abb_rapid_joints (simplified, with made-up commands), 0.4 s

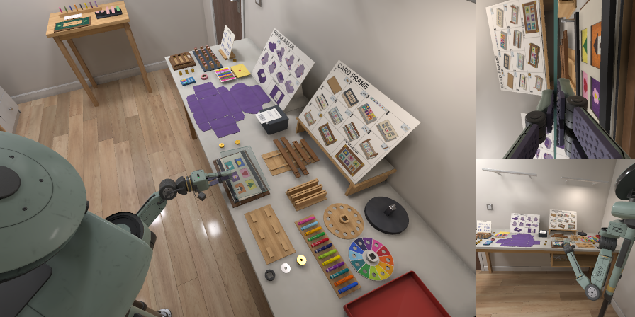R joints -110 39 104 140 -80 -39 -55, 661 -71 71, 69 -72 -6, 0 9 -100, 3. Torso joints 619. Base. Camera 140 -405 920, 56 30 -77, 43 -90 -4
MoveAbsJ [-109.5,38.9,104.4,139.6,-80.2,-39.1,-55.4], v10, fine, tool0;
g_MoveTo 2.6;
Set_torso [619.1];
Set_base [0.0,0.0,0.0];

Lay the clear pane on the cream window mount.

MoveAbsJ [-118.9,38.8,113.2,138.8,-84.7,-33.6,-50.0], v100, fine, tool0;
g_MoveTo 0.0;
